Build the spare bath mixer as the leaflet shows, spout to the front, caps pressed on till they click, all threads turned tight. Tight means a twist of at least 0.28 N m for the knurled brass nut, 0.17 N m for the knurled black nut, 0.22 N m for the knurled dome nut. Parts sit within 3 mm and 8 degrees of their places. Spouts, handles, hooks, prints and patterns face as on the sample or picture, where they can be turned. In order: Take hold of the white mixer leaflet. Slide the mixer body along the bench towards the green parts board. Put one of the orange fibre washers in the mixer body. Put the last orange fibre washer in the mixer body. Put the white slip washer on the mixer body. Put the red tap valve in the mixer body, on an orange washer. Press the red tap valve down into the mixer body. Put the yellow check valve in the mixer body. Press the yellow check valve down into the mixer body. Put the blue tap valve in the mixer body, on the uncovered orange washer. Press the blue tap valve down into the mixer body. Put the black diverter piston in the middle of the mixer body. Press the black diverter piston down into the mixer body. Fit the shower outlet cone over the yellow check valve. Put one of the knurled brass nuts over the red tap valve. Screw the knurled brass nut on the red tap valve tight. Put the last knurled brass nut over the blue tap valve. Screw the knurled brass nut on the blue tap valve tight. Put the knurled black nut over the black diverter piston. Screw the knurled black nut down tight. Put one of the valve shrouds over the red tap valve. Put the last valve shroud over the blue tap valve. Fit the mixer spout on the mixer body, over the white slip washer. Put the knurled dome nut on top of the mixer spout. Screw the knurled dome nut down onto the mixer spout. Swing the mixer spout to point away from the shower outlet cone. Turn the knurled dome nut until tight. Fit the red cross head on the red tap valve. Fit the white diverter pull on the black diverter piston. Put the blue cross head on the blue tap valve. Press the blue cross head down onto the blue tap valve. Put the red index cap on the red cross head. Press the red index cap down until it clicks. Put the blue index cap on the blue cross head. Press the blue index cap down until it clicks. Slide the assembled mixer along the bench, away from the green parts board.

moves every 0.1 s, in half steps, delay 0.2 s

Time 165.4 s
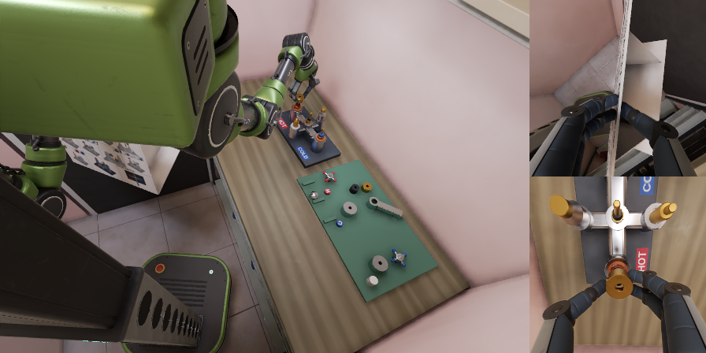C555 R548669468500600497414498449026t500479645i512522646m488521646e502620380 L369650401471596497536513592000t500507644i512494646m488493646e367651322

hold
hold
hold
R498504499
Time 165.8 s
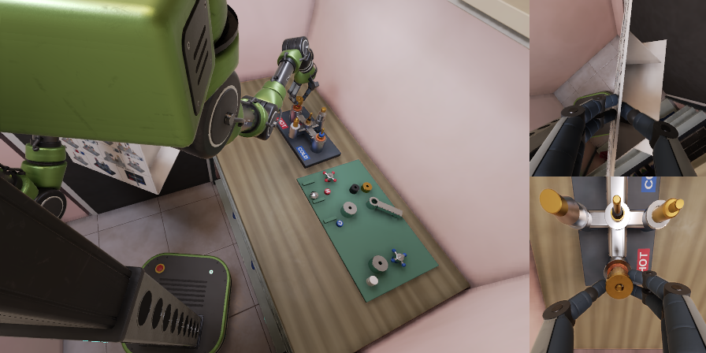C555 R548671468500600497414498449026t500479645i512522646m488521646e502621380 L369650401471596497536513592000t500507644i512494646m488493646e367651322

R500510500
R499516502
R500516500
R498516499
R498514499502502501500
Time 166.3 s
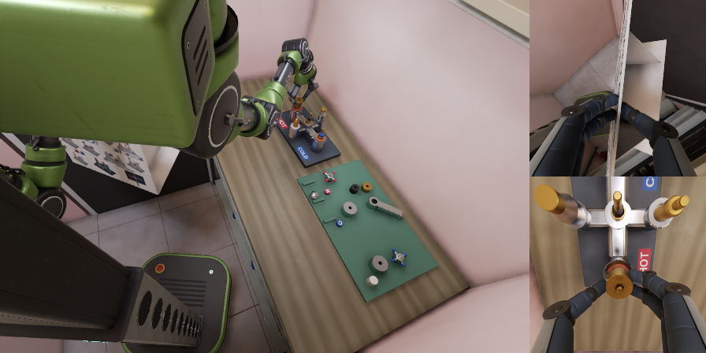C555 R548673468500600497414498449026t500479645i512522646m488521646e502621380 L369650401471596497536513592000t500507644i512494646m488493646e367651322

R500508497502512501500
R500508497500524500500
R500506497500534500500
R500506497500540500500
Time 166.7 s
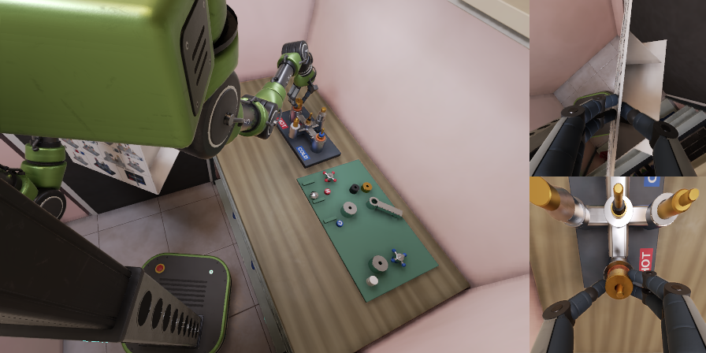C555 R548675468499600497413498450026t500478645i512522646m488521646e502620380 L369650401471596498536513592000t500507644i512494646m488493646e367651322

R498506496500542500500
R498506496500540500500t500511497i500491497m500491497
R498504496498528499500t500504499i500497499m500497499
R498502496t500499500i500501500m500501500
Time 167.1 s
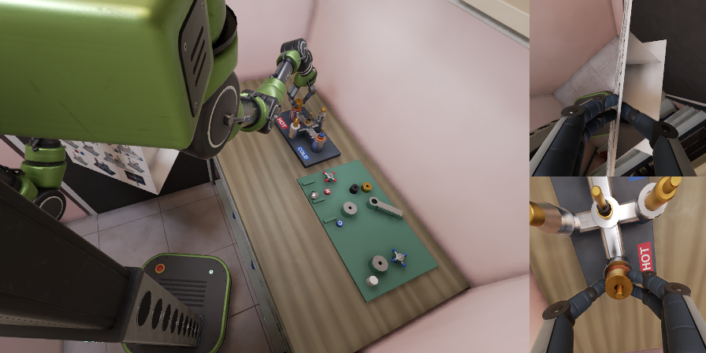C555 R549675468498600498404497471026t500478645i512521646m488521646e502616384 L369650401471596498536513592000t500507644i512494646m488493646e367651322

R498500496t500498500i500502501m500502501
Rt500497499i500503500m500503500
Rt500496500i500504500m500504500
Rt500492500i500509500m500510500
